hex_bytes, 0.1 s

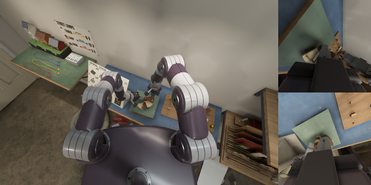R 114 840 457, 0 100 0, 81 0 -58, 4. L 24 905 461, 70 67 24, 63 -74 23, 0. Base. Camera 1007, 0 87 50, 100 0 0

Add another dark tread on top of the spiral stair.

8058007EF8008017F4BF28177FF7D1800800800FFB800800800
